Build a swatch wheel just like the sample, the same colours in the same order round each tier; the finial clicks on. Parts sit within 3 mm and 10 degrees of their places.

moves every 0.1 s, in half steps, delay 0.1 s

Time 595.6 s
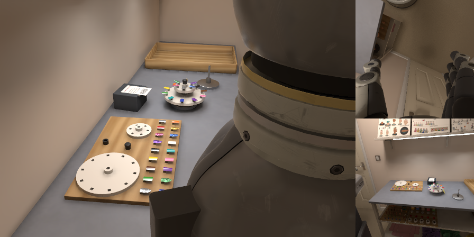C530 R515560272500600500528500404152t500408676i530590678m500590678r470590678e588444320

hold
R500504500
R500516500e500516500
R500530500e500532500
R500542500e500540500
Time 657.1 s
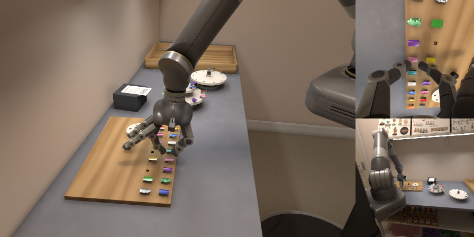C530 R497630423492600501401492507015t500480676i530625657m500518678r470624657e562482409

R500524502
R500518500t500504500m500496500
R500510500t500505500m500495500
Rt500505500
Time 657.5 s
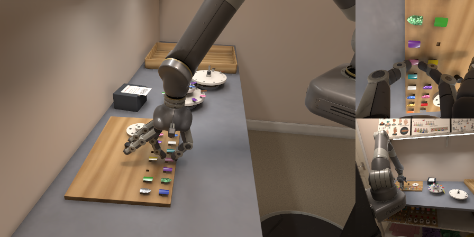C530 R497634424492600501401492507012t500481676i530625657m500516678r470624657e559485410

R500502500t500505500m500495500
Rt500505500m500495500
Rt500499500m500495500
Rm500494500
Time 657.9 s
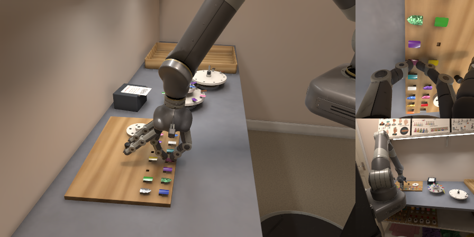C530 R497634424492600501401492507005t500484677i530625657m500513679r470624657e559485410

Rt500504498i500499500m500495498r500499500
R502502500500502500500t500508497i500496503m500492496r500495504
Ri500493506r500493506
R500502500500500500500i500492506r500492506
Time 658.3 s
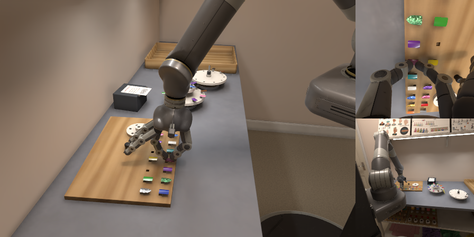C530 R497634424491600501401491508003t500484676i530622659m500511678r470621659e559485410

Ri500492506r500492506
R500498500i500492506r500492506
R500490500i500492505r500492505
R502472502i500492505r500492505
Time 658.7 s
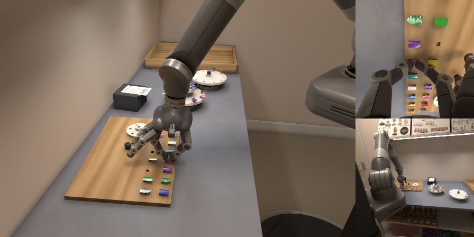C530 R497634424491600501401491508003t500485676i530611667m500511678r470611668e559485410

R504452508i500492505r500492505
R514436533i500493504r500493504
R525432563500500498500i500494504r500494503
R534446588
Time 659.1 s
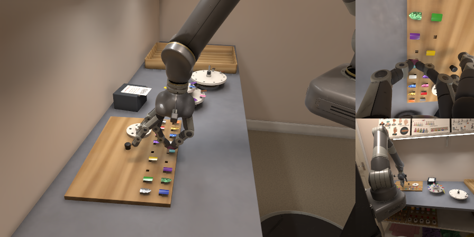C530 R500621431491600501401491508003t500485676i530602673m500511678r470601673e566475414

R543466604500500496500
R545478612e515478557
R546484614500500496500e513484555
R548488614500500496500e511490560
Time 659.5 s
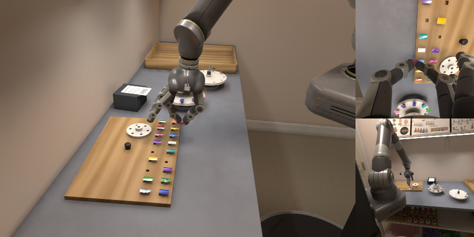C530 R510615455493600501400493507003t500485676i530600674m500511678r470600674e571469427

R548488614500500496500e513492559
R546488614e513494557
R546486614500500496500
R546486614
